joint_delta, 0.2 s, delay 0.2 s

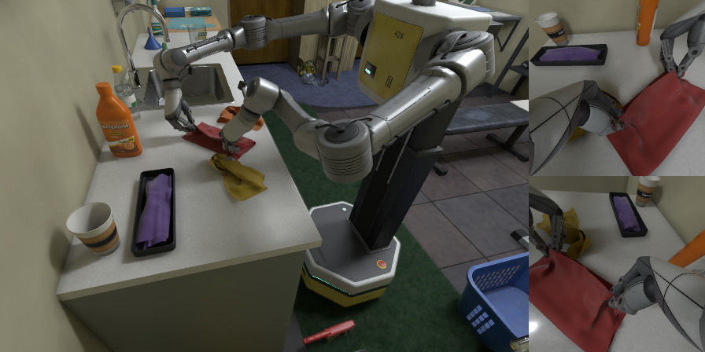R joints 73 36 -66 53 105 -75 -21, 738 -191 960, -45 -6 -89, 53 78 -32, 0, tips 17 43 135, 26 53 135, 7 53 137, -11 51 131. L joints 66 33 -79 110 42 -77 128, 609 -52 959, -11 -46 -88, -88 -36 30, 0, tips 18 -46 135, 27 -55 136, 6 -56 136, -11 -51 132. Torso joints 793. Base. Camera 738 733 1505, -23 -72 -66, -96 28 3

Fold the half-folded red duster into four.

R512466497435496478478500t502519493i497488495m499493495r500500500 L491510508500509517492500t503480492i496512495m500507497 B500500500
